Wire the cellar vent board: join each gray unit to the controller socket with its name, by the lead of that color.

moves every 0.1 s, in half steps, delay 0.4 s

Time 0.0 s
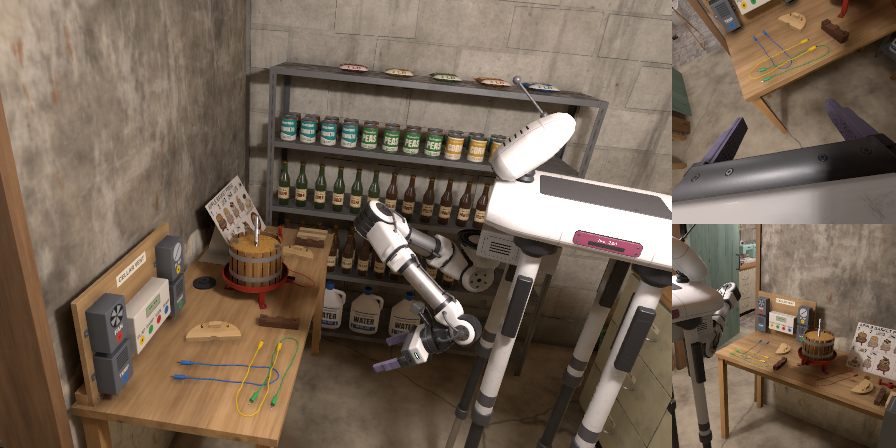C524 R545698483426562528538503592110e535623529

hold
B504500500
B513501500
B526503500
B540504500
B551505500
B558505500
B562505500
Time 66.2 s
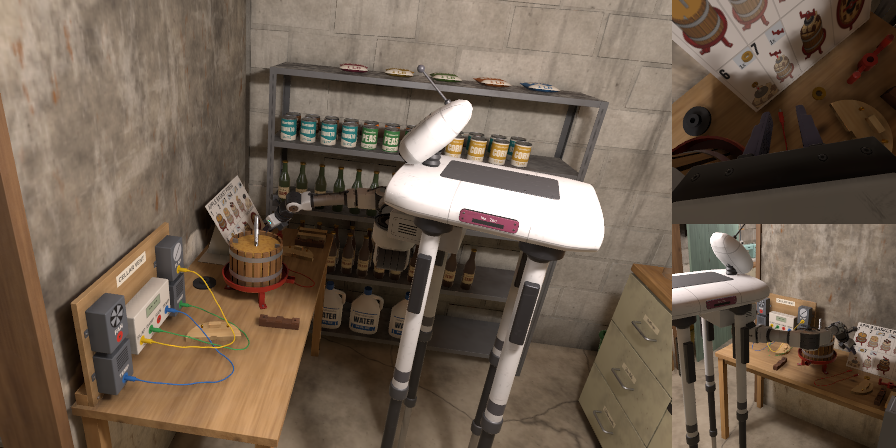C524 R446717687450578537559500581034e564655652

R495528504
hold
hold
R500500500
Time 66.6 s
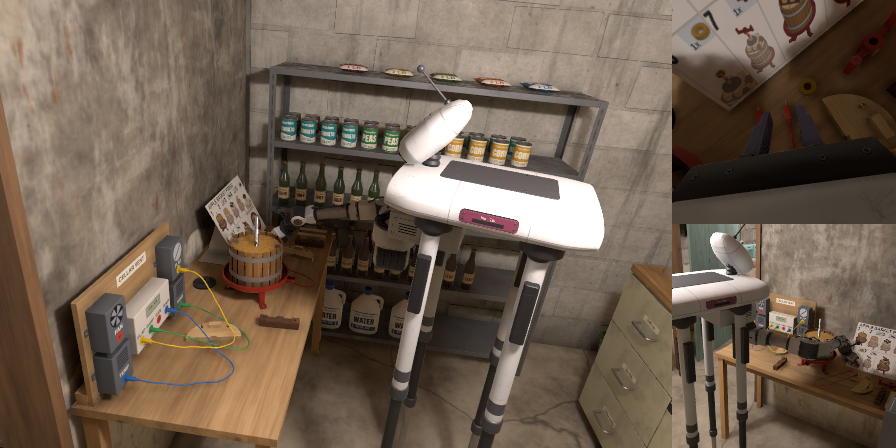C524 R448734692449578537558500581034e564665652

R499504502
R488530508
R479556513
R482566510
R492558507500498500500
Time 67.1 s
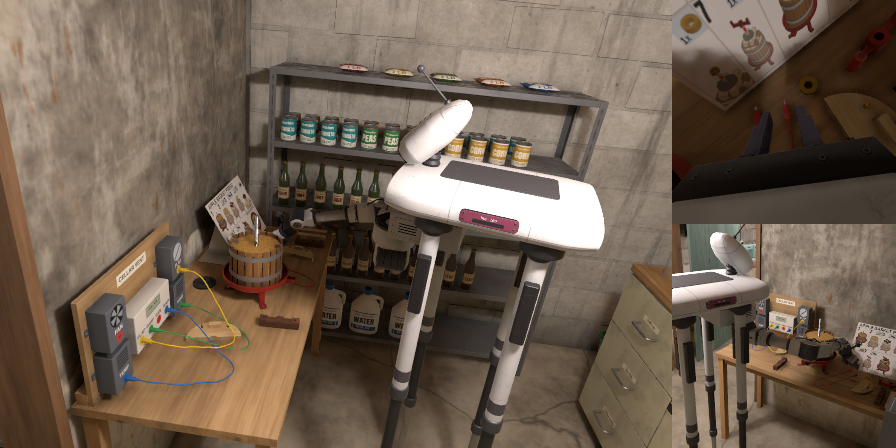C524 R448734692449578537559500581034e564666652

R499542502e491518498
R500528500500500500500
R500514500
R500506500
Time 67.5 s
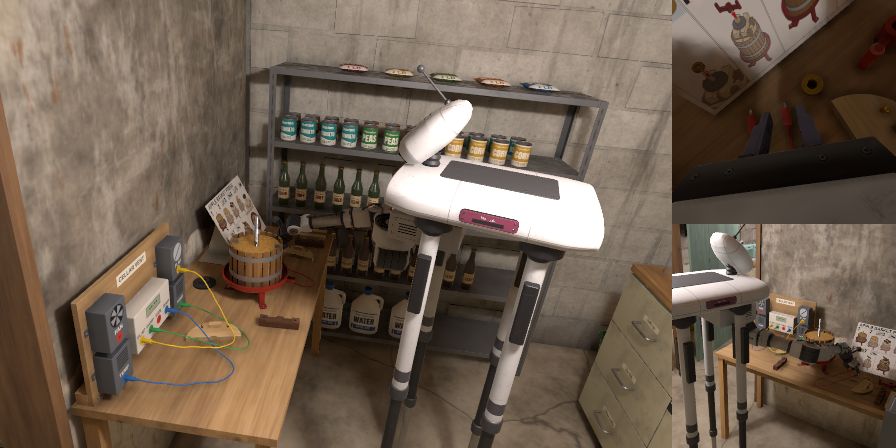C524 R445745694450578537558500581034e559674652

hold
R500506500499500498466
hold
hold
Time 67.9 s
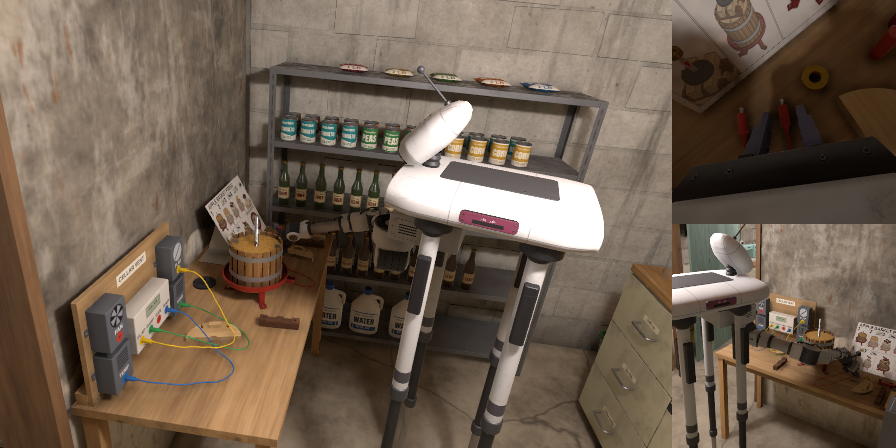C524 R445749694449578536558500581034e558675651

hold
hold
hold
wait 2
R503482503
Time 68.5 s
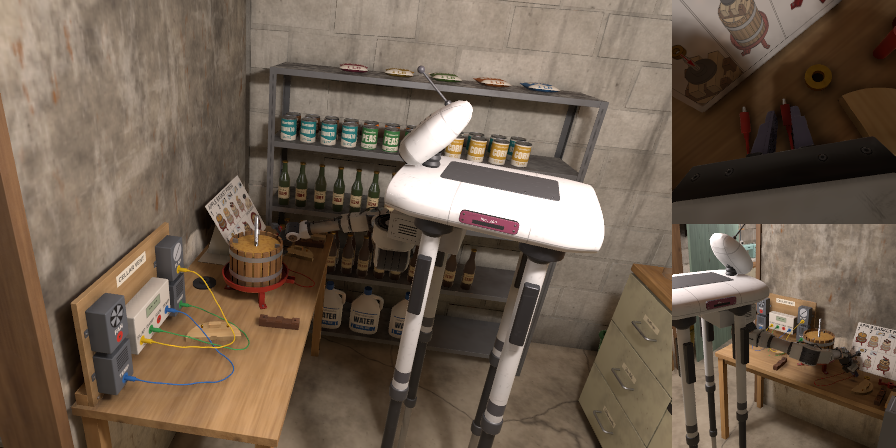C524 R444750694449578536558500582012e557675651

R503454503
R501418498501500502500
R505400494501498502500
R508392493501496502500
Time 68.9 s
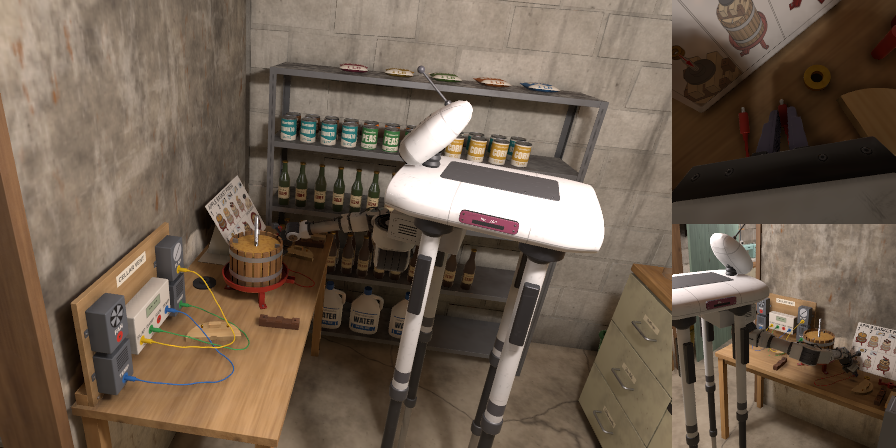C524 R445749694450578536558500581012e558674652

R510390493501496502500e529436498
R510388491501496502500e524432495
R510386491501496502500e523436493
R510388491501494502500e524442491
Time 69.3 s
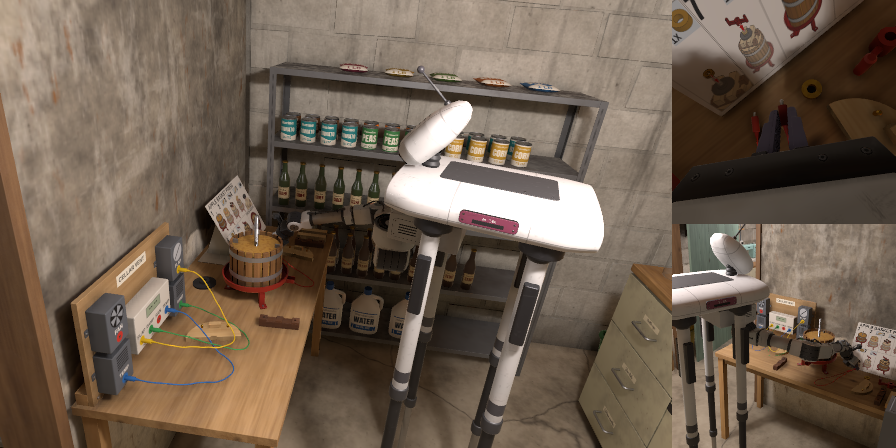C524 R446729693448578536557500582012e562663652

R510388491501494502500
R510390491501496502500
R510388491501496504500e517450487
R510388491501496504500e516448485
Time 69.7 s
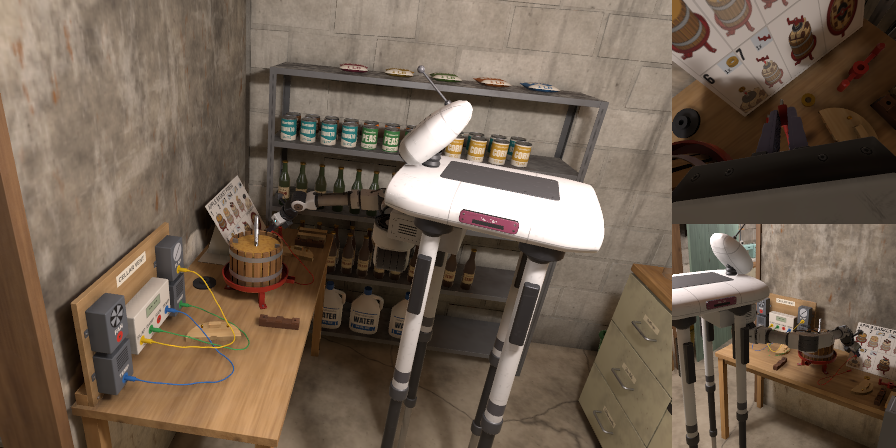C524 R448705692446576535554500584012e568650651

R512388492502496501500
R510388491502496501500
R510390491501496502500
R510388491501496502500e500482494
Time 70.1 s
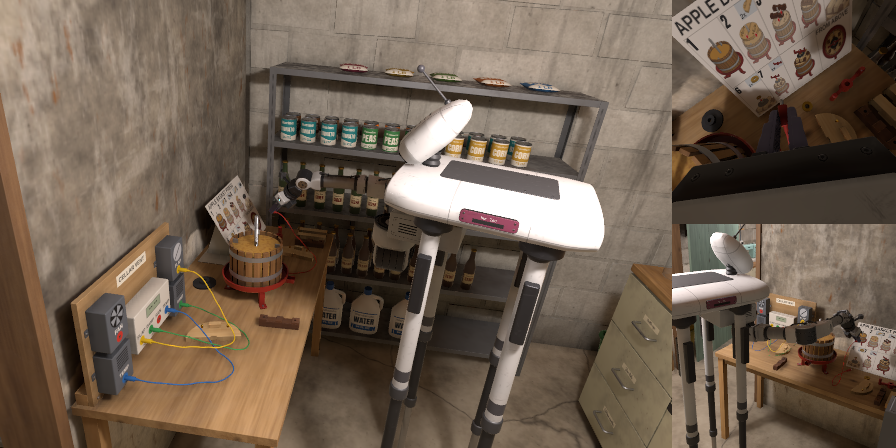C524 R451681690443575534552500586012e572639648

R510388491501496502500e495490497
R509390489501496502500e487494500
R511390488501494504500e487488498
R513392481501494504500e483490499
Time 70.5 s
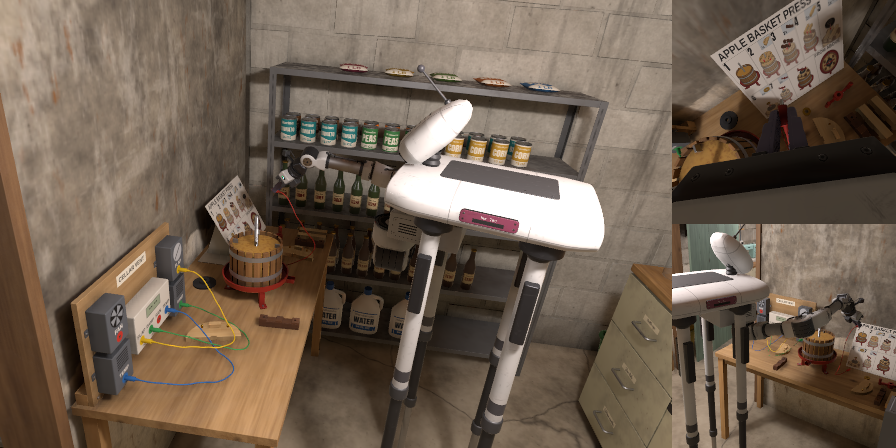C524 R453657688441574533549500587012e573633646

R515392473503494503500e482484497
R516398462503494503500e481490499
R517400451501494504500e484484496
R520408442501494504500e484486496
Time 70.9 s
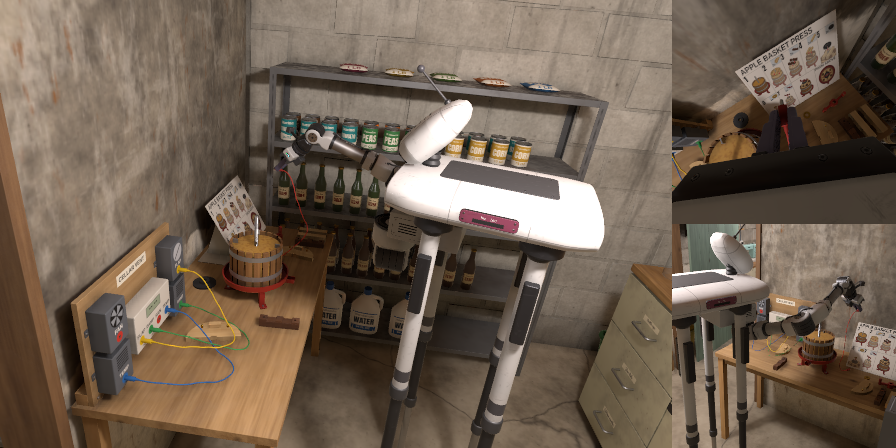C524 R455636685439573531546500589012e570631645

R522412433501492504500e493480492
R523422424502492506500e492484494
R523428416502492506500e493490496
R526438411502492506500
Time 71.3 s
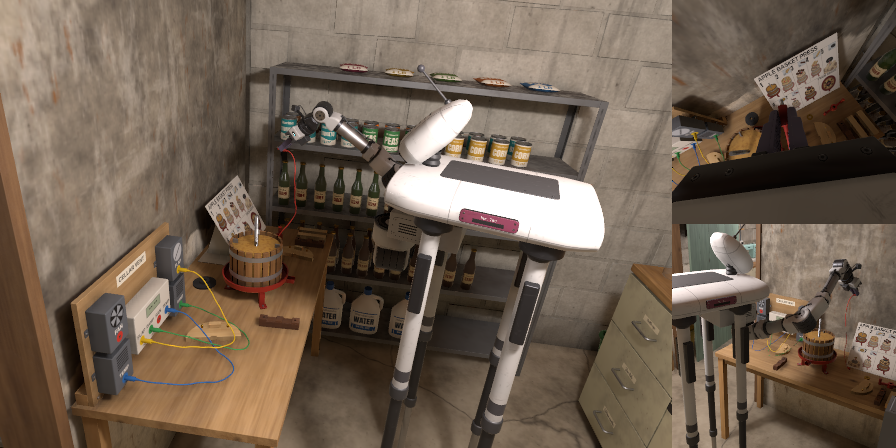C524 R459614676436571530542500591012e567627645

R524444405501490504500
R523450401503490503500
R519456396501490504500e508472485
R512462394501490504500
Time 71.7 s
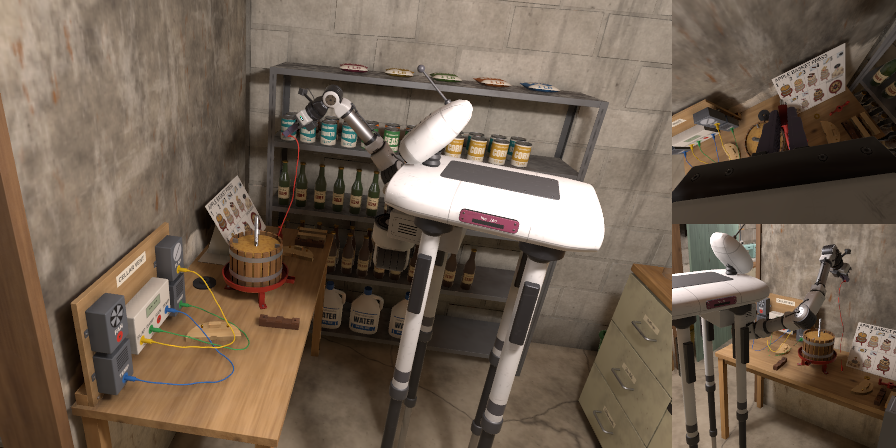C524 R464598660431567527537500593012e566624643

R508466391501488504500e471484494
R499470390501486502500
R492476390501488502500
R488482389500488500500
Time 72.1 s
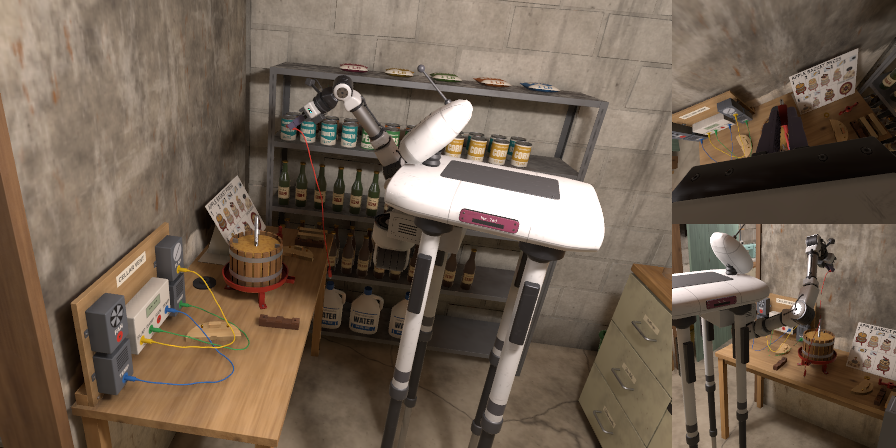C524 R469588638427565523530500595012e567618640

R483486386500486500500e468464476
R475492388499486498500e467462472
R470498390499486498500e459464473
R465502389499486498500e429478477
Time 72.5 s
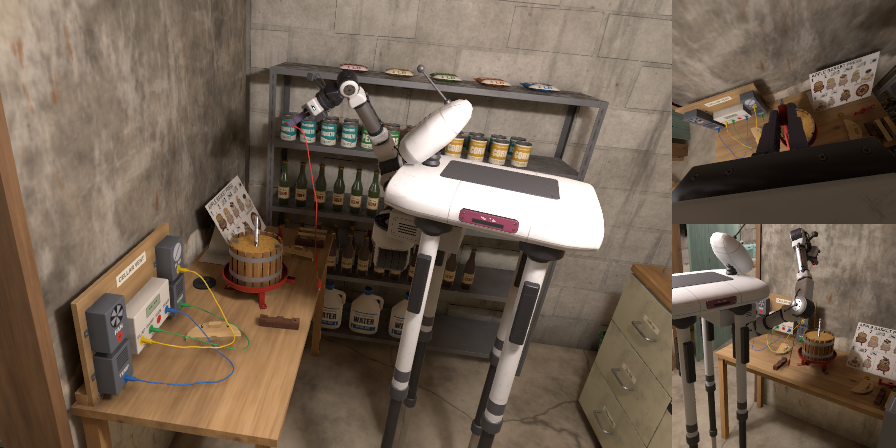C524 R468581612424563517521499598012e559613638

R464506392499486496500e398492478
R462508392499486496500e381500473
R464508398499488498500e388502466
R477504436499492498500e430502475
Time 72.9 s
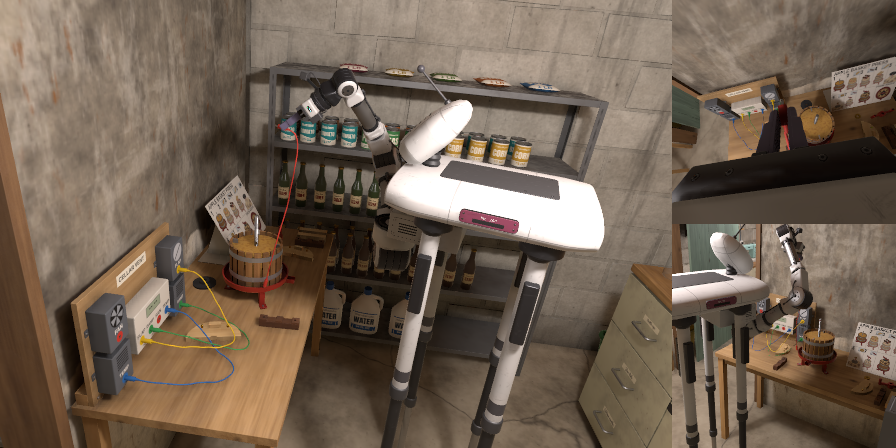C524 R462581588424564509511499599012e549606632

R493502477e474502491
hold
hold
hold
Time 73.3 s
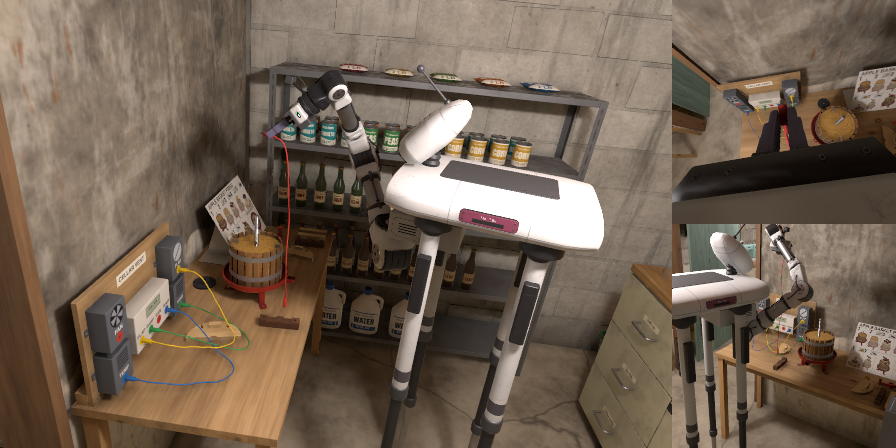C524 R456582569425566503503499600012e527606626

hold
R483502457500494500500e456500478
R470508411499490498500e414502450
R463518388501488496500e407500438
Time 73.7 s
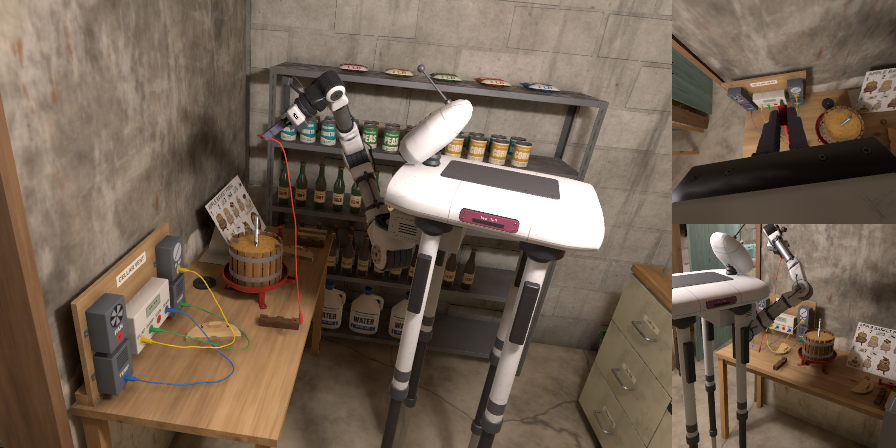C524 R455582568425566502502499600012e527606626

R468526391501488496500e422502440
R479538400499490496500e439504449
R487554406499494496500
R496572418498498494500
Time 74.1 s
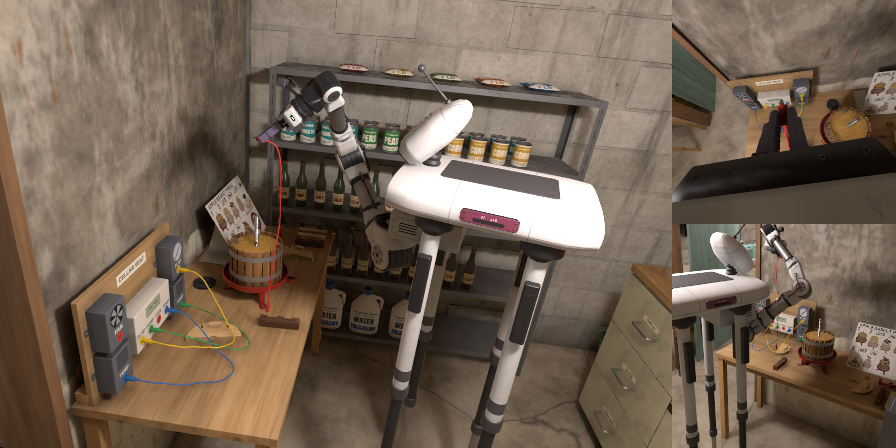C524 R451583556426567498497499600012e513606618

R509586431500500494500
R519596451500502494500
R528602467498506494500e485520506
R534606480498508494500e491520513
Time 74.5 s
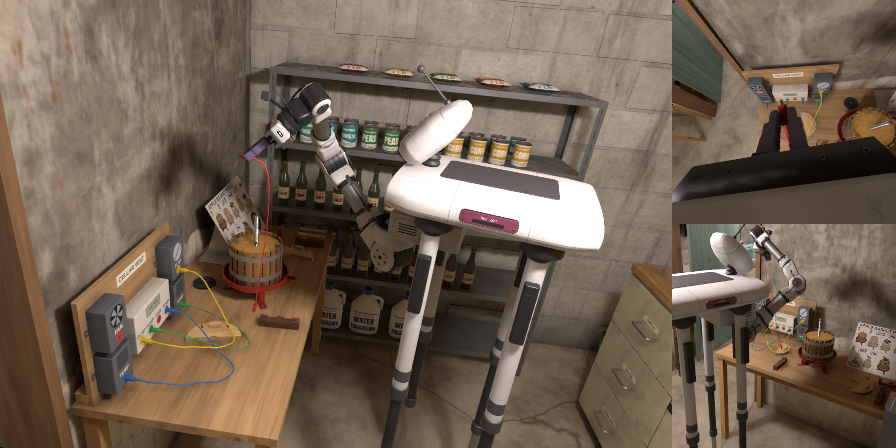C524 R447595533429570494492500600012e503607608

R536606489500510494500e491520513
R538606493500510494500e491522511
R538606493500510494500e492518507
R535606492500510494500e490516501
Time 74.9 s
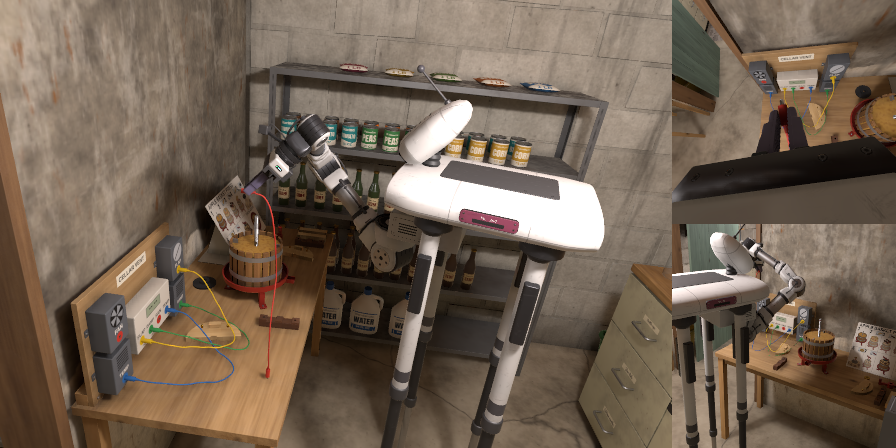C524 R452614526431572496495500600012e499612609

R531606491500510494500e486514496
R521608487500510494500e480514487
R509610483500510494500e468518478
R491606476500508494500e447546468
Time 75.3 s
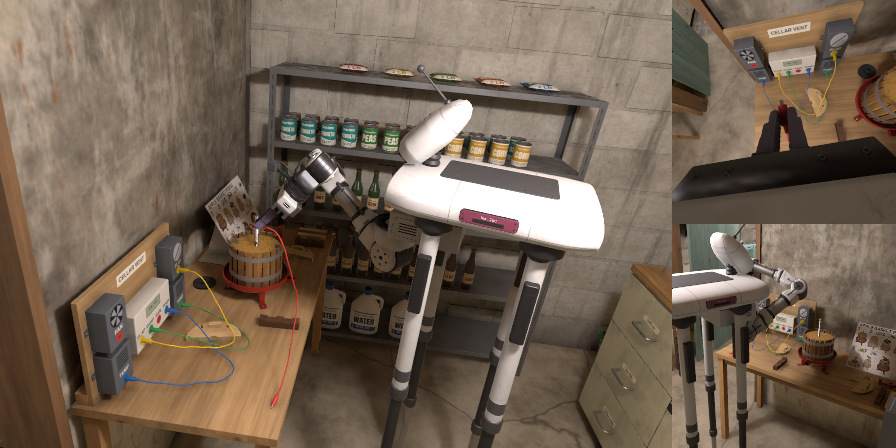C524 R459637524434575501502500600012e497616611

R472602469499506496500e441556461
R454592464499506498500
R439580462499504498500
R423564458
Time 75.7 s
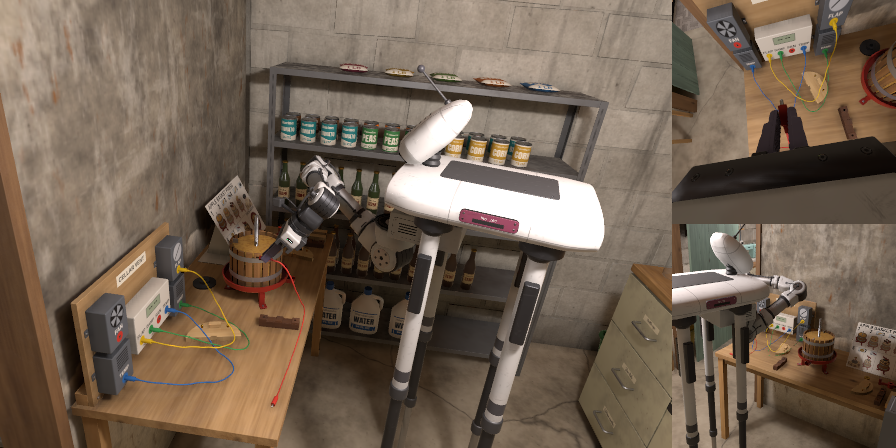C524 R463660521437578507510500600012e490621606

R411554460500500500500
R405544459
R402540458
R402536456e476526455
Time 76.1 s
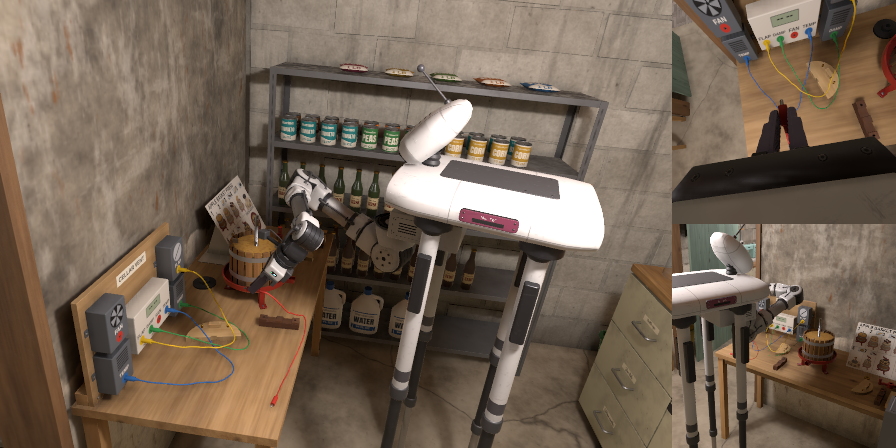C524 R452679513439579509513499599012e480630597

R400536459e478526452
R400536459e478532452
R400536459e478536448
R400536459e481536443
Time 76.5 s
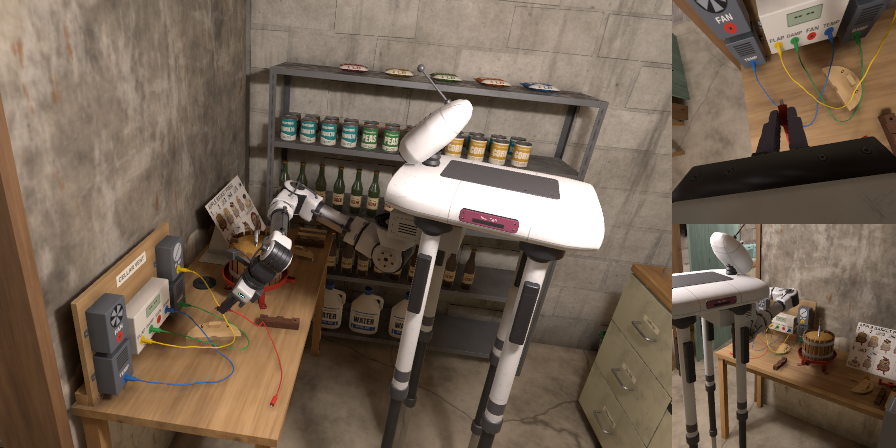C524 R430690503440579509514499599012e474637587

R401534461499498502500e484532440
R403528468
R406522480
R415514496
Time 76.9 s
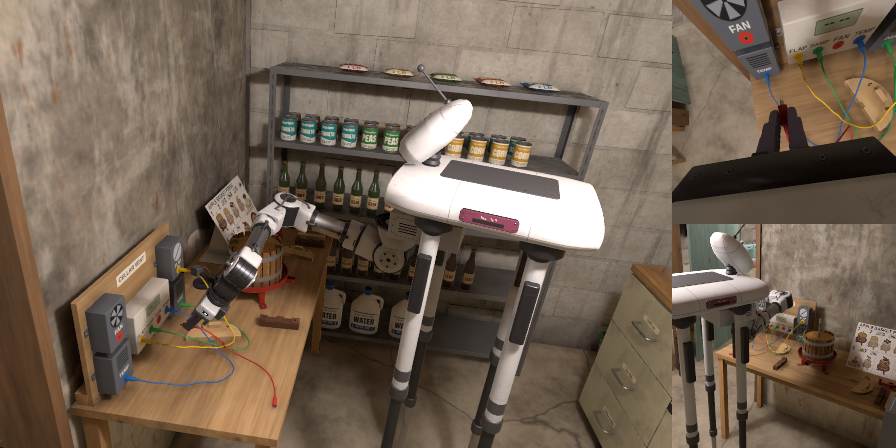C524 R412698495440579509514499599012e470644575

R426504505501500502500
R448498509
R471496507
R486496502
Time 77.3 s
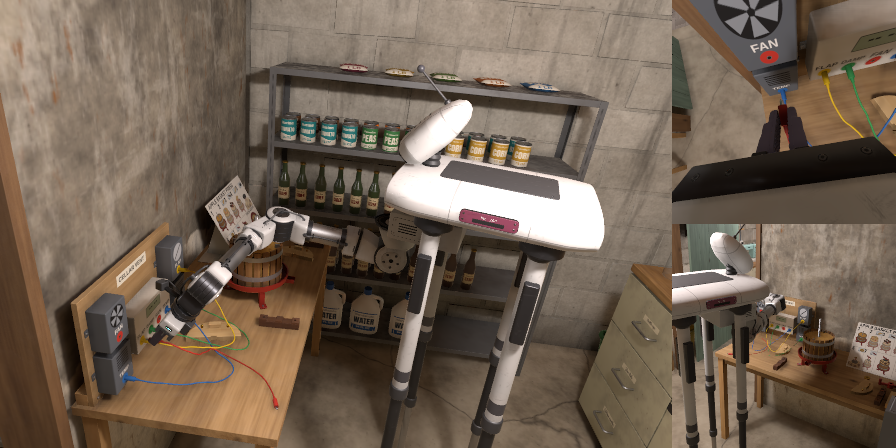C524 R392704489439579508513500599012e467651564

hold
hold
hold
hold
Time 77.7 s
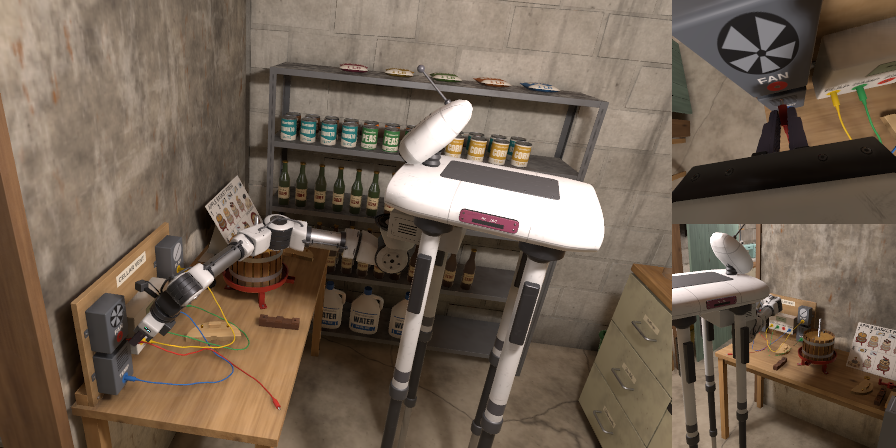C524 R383705490439578508513499599012e467653561

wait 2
R498496501
R496494501498498501500
R496492501
R494494502
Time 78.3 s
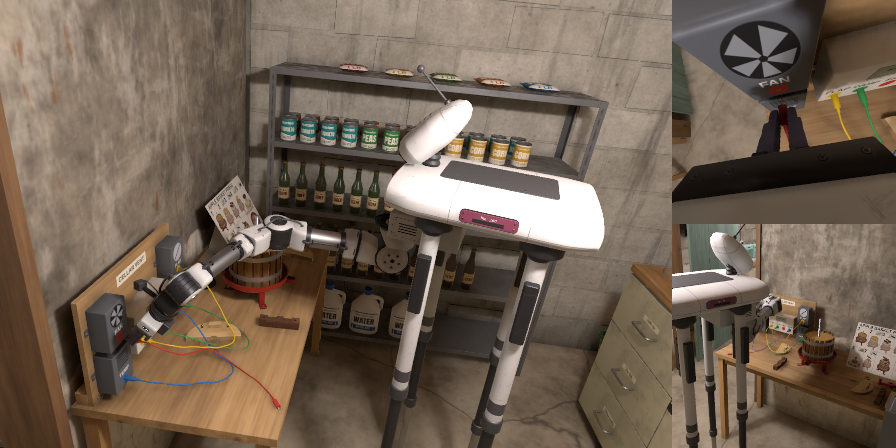C524 R383704490438578508513499599012e467653561

R492496500
R488498501
R486500502
R484500503
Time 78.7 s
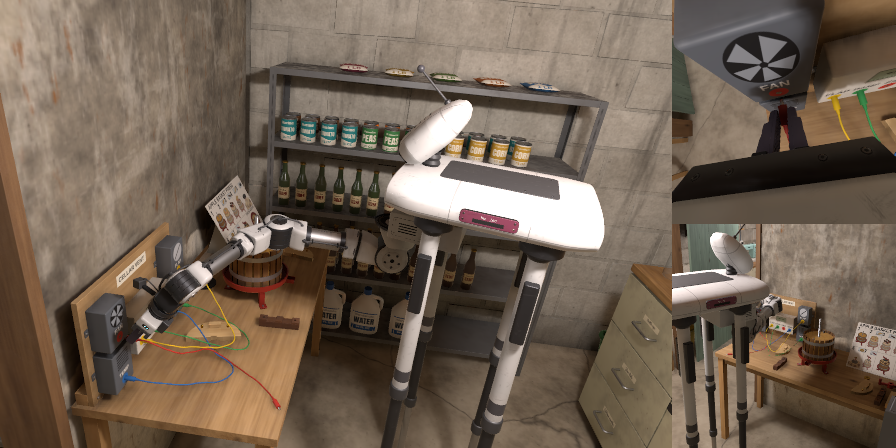C524 R382703490438578507512500599012e467652562

R485500500
R482500503
R480500504
R478500504
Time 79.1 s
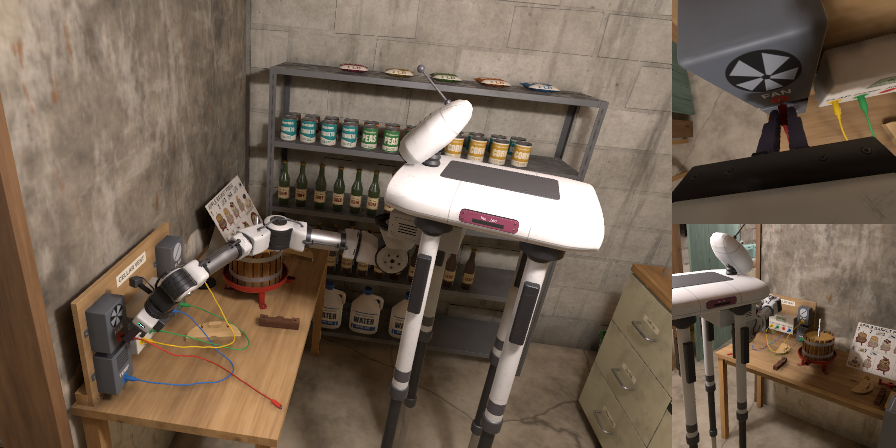C524 R379703491438578507512500599012e467653561

R483500505
R485500505
R488500503
R495500504e502490506
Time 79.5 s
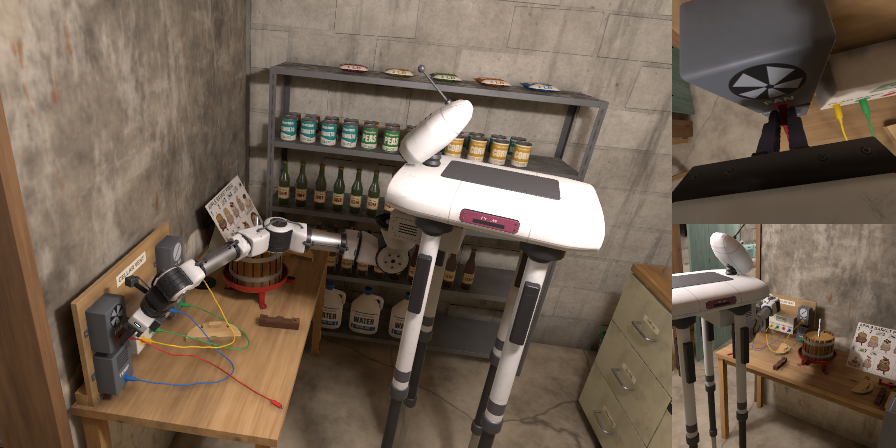C524 R377703491439579507512500599012e467653559

R499500502
R501500502
R501500502
hold
hold
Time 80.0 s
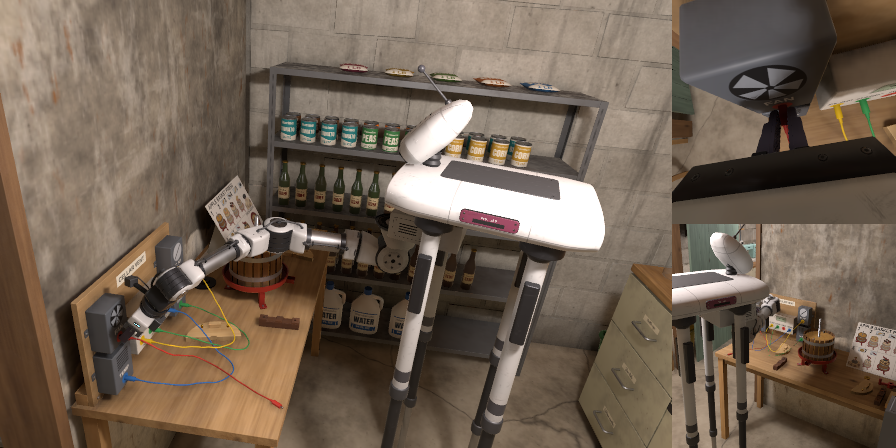C524 R377703491439579507512500599012e467652559

R499500502500502500522
hold
hold
R499500502
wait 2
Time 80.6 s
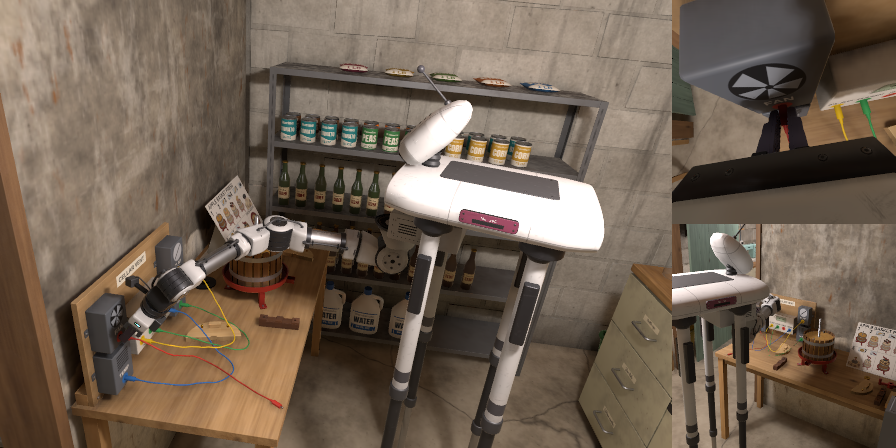C524 R377703491438578507512501599012e467652559

hold
hold
hold
hold
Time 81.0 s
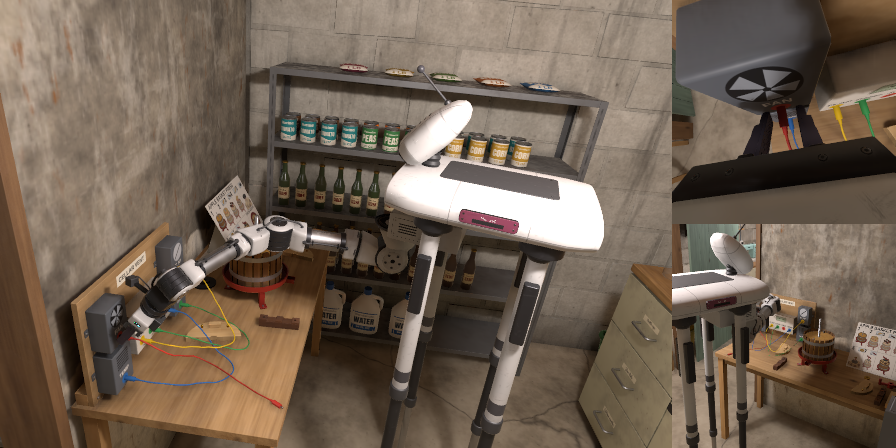C524 R377703491438578507513501599034e467652559

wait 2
R513482496
R528466496501498502500
R538468495500490513500
R544486495497484524500
R544504495496480528500
R543514496494478529500
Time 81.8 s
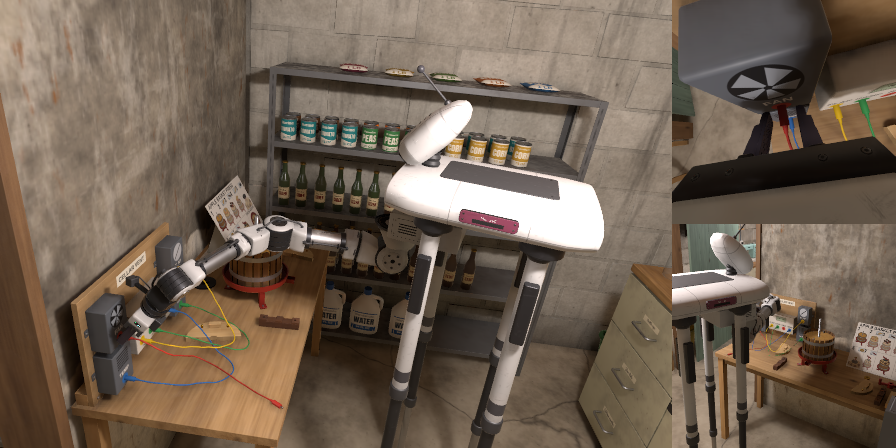C524 R379700490438578507512501599034e467650561

R540520494495476531500
R540520494495476531500
R542520494495476531500
R542520494496476530500
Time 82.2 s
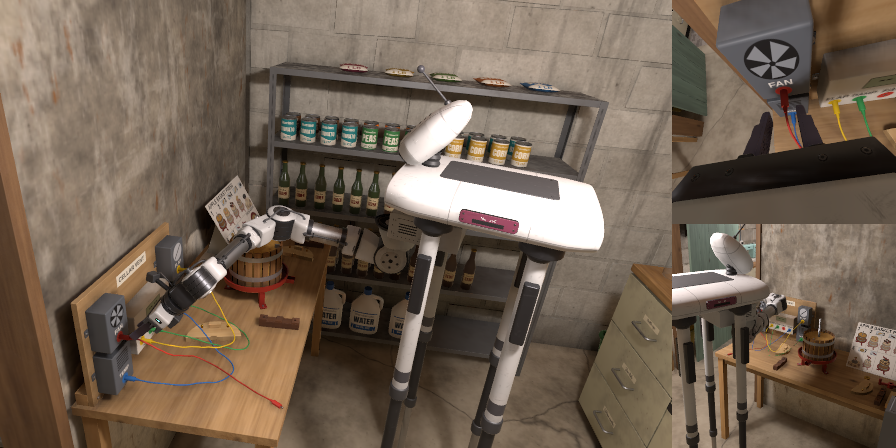C524 R388698490425567498500504600034e469649575

R544518493496472528500
R546518495497470524500
R549520496498468521500
R550518493499466519500e517518549
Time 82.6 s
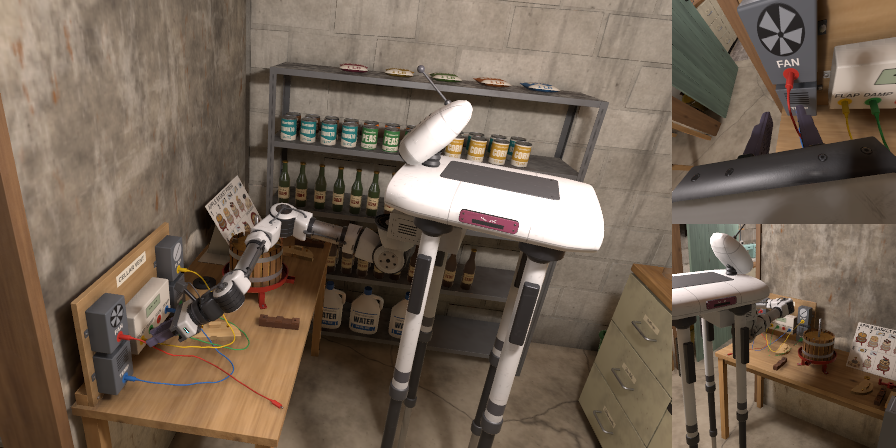C524 R397702488414548481481506598034e470653586

R550518493502464514500e520512546
R549518496503462512500
R547522497507462508500
R545514497506462507500
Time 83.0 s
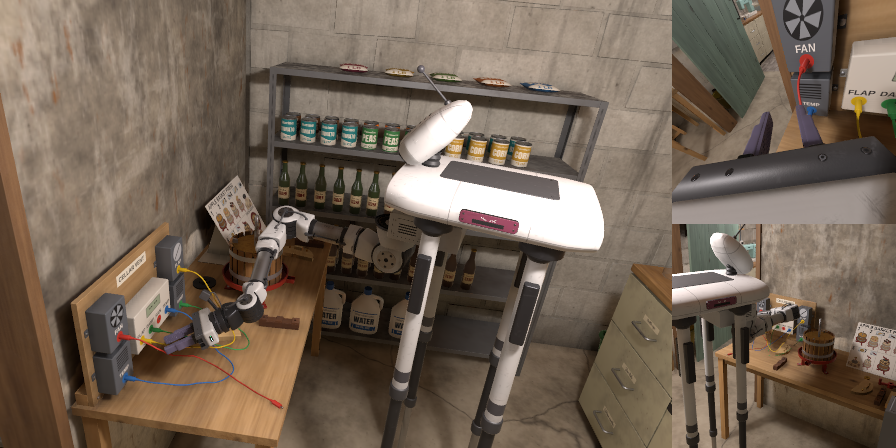C524 R408706487414532461459503591034e473659596

R549518496507462504500
R546518499509462502500
R546516499510462499500
R544516500512462497500
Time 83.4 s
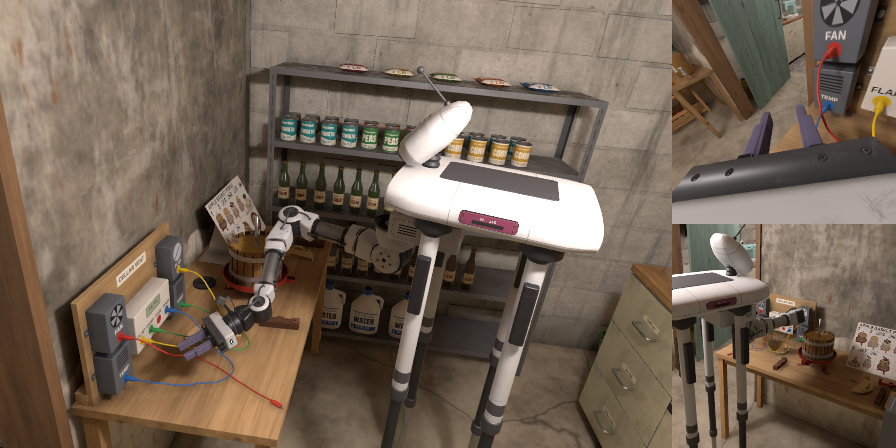C524 R418710486425527439436496577034e478661606

R544516500513462496500
R542516500513462496500
R542514502513464496500
R540514503513464494500
